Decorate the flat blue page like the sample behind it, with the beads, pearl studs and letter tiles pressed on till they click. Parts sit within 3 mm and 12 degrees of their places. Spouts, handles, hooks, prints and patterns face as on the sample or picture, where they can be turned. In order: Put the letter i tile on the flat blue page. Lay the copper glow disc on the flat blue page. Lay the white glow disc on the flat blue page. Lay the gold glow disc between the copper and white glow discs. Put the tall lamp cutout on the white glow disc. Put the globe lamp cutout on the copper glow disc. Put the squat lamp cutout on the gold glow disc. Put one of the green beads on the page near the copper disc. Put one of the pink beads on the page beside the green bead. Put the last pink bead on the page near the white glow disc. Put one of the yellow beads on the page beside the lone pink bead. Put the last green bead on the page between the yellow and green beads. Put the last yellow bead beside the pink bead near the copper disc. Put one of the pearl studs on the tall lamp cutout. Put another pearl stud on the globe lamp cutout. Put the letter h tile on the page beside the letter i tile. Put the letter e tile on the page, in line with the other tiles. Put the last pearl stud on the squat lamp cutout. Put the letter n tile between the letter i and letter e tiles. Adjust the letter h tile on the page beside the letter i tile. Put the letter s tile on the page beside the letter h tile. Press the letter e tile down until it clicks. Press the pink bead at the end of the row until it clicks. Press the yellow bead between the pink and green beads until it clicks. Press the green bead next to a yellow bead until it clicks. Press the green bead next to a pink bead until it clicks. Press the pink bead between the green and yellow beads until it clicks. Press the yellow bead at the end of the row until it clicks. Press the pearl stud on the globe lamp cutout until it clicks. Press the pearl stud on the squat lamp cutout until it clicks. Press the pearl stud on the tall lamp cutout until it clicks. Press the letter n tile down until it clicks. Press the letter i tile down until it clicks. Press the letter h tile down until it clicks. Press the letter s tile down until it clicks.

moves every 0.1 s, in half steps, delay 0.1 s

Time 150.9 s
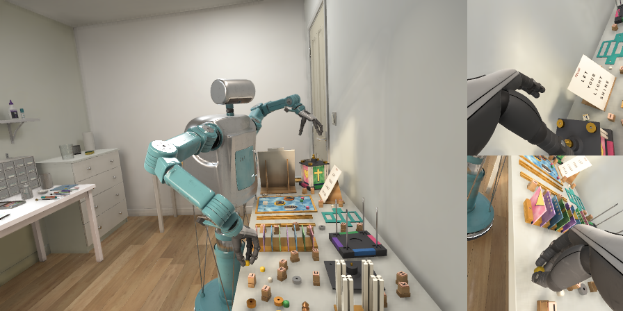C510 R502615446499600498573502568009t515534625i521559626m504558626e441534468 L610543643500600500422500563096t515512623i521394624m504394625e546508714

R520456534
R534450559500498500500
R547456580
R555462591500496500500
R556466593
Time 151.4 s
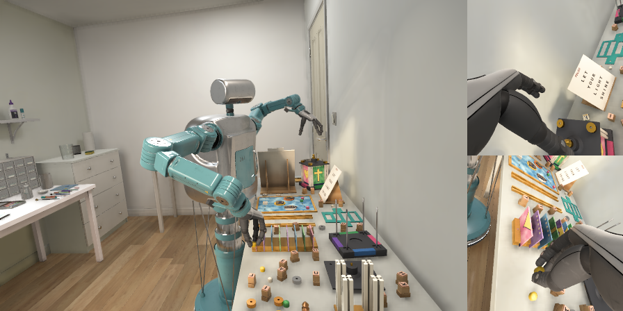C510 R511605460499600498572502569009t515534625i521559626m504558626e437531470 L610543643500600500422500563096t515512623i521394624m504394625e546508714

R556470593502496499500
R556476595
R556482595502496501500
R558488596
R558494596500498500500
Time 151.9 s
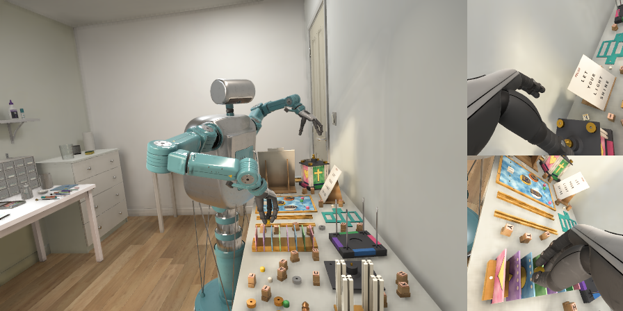C510 R526599484499600498570502572009t515534625i521559626m504558626e442533468 L610543643500600500422500563096t515512623i521394624m504394625e546508714

R559500598501498498500e564526486
R557506598501496498500
R558510596
R558518596502498501500
R556520595502496501500
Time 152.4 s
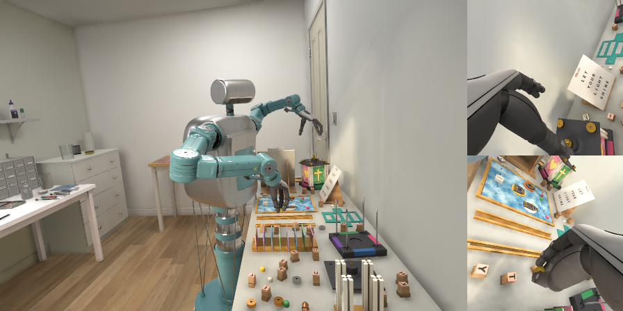C510 R542600510499600498568502574009t515534625i521559626m504558626e460541464 L610543643500600500422500563096t515512623i521394624m504394625e546508714

R556522595
R556524595501498498500
R556524595501498498500
R556524595500496500500
R556524595e597532548
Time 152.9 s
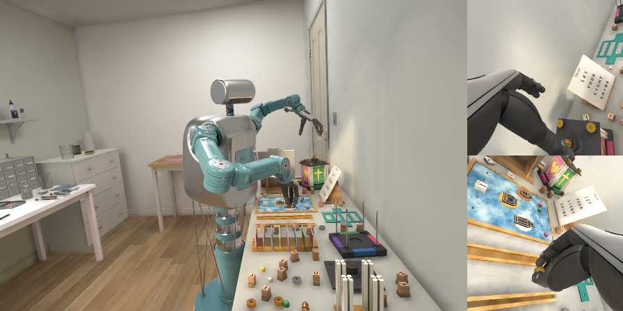C510 R557606535499600498566502575009t515534625i521559626m504558626e486553469 L610543643500600500422500563096t515512623i521394624m504394625e546508714

R556524595501496498500
R556522593
R555524593501498498500
R554524588500498500500
R549524581500496500500
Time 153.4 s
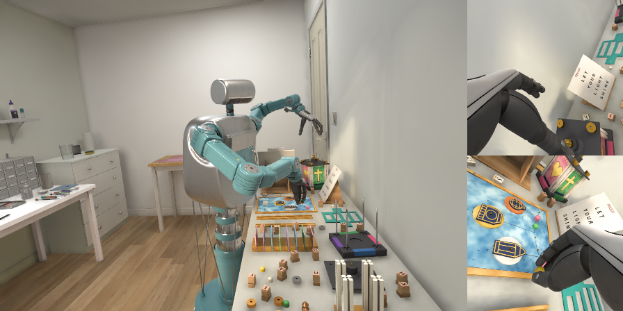C510 R572613560499600498563502577009t515534625i521559626m504558626e510561485 L610543643500600500422500563096t515512623i521394624m504394625e546508714

R537524563
R526522544
R513518520
R505512505501500498500
R500506500
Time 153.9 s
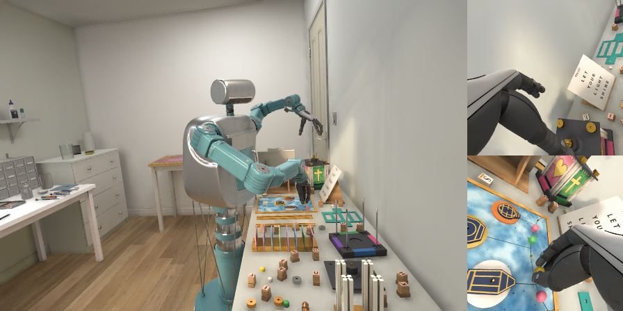C510 R580618572499600498562502578009t515534625i521559626m504558626e521566498 L610543643500600500422500563096t515512623i521394624m504394625e546508714

hold
hold
hold
R501506498
R501512498
R500512500
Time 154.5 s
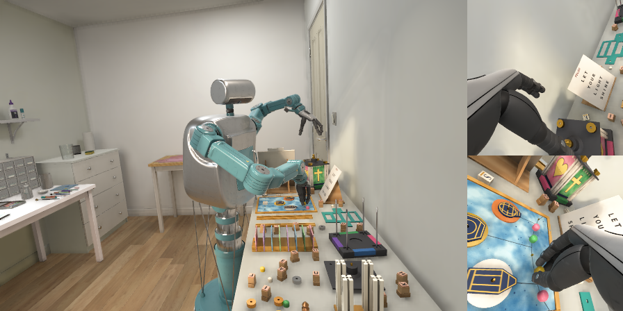C510 R580619572499600498562502578009t515534625i521559626m504558626e520566498 L610543643500600500422500563096t515512623i521394624m504394625e546508714

hold
R500504500
R500506500
hold
hold
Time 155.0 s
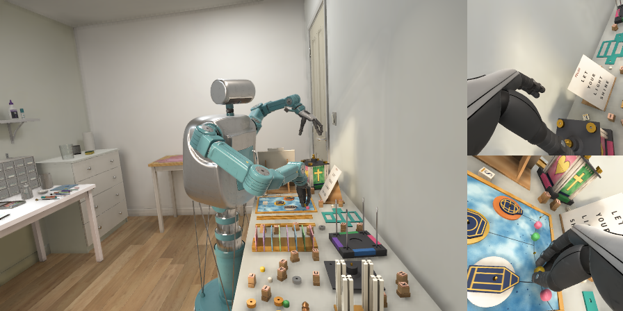C510 R580621572499600498562502578009t515534625i521559626m504558626e520567499 L610543643500600500422500563096t515512623i521394624m504394625e546508714

hold
Rt500502499i500499499
R500502500t501500500i500501500m500499500
Rt500499500m500501500
R500498500t500498500i500502500m500502500
R500492500t500498500i500502500m500503500
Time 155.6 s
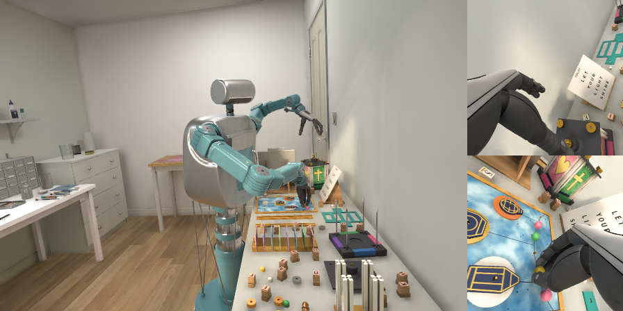C510 R580621572499600498562502578011t515533625i521559626m504558626e520567499 L610543643500600500422500563096t515512623i521394624m504394625e546508714

R500480500t500497500i500503500m500504500
R499460498500506500500t500495500i500506500m500507500
R498442491500514500500t500496500m500505500e505472483
R491436471500524500500t500498500
R483440448500532500500i500501500
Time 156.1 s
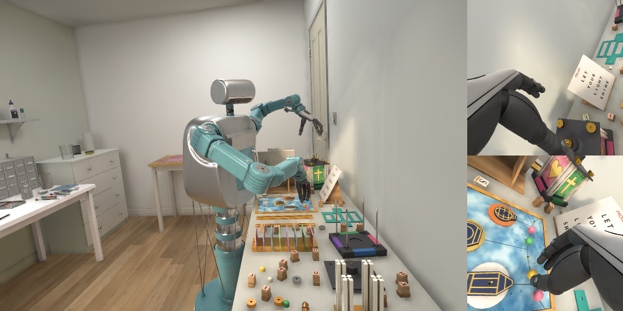C510 R579613571499600498566502575022t515528625i521565626m504565626e520564497 L610543643500600500422500563096t515512623i521394624m504394625e546508714

R477454430500538500500
R475470419500538500500
R473484414500538500500
R471492412499538502500
R471496412499538502500
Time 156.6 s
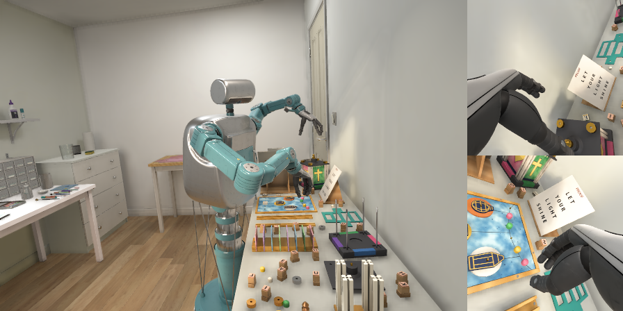C510 R573603553499600499587501550023t515528625i521566626m504566626e509561484 L610543643500600500422500563096t515512623i521394624m504394625e546508714

R473498412500538500500
R473500412500538500500
R471502414500538500500e436486467
R471502412499538502500
R473500412499538502500
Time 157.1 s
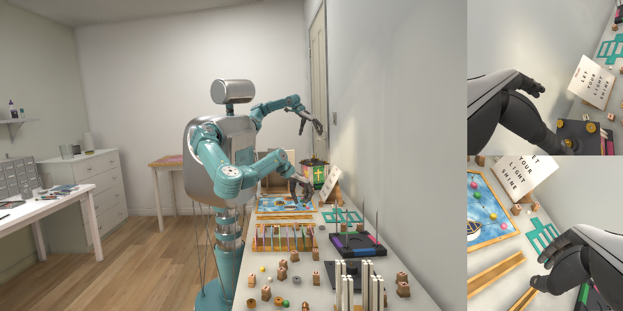C510 R566602530499600500599501517023t515528625i521566626m504566626e491559473 L610543643500600500422500563096t515512623i521394624m504394625e546508714

R473500412500538500500
R471500412500538500500
R471502412500538500500
R473500412498538499500
R473500412498536501500
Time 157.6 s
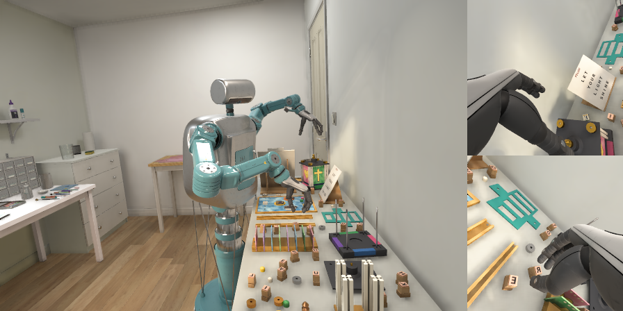C510 R558602507499600501598502482023t515528625i521566626m504566626e474555468 L610543643500600500422500563096t515512623i521394624m504394625e546508714

R471500412499536502500
R471502412500538500500e456472493
R471500412500538500500
R473498412500538500500
R473500412500538500500
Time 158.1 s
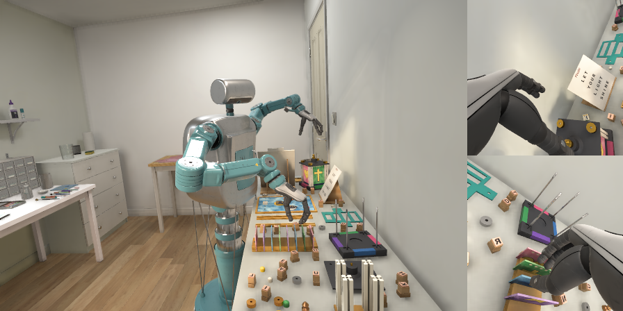C510 R550602483499600501586502450023t515528625i521566626m504566626e462548466 L610543643500600500422500563096t515512623i521394624m504394625e546507714

R471500412498538499500
R471500412498538499500
R471500414500538500500
R473500412500538500500
R471500412500538500500
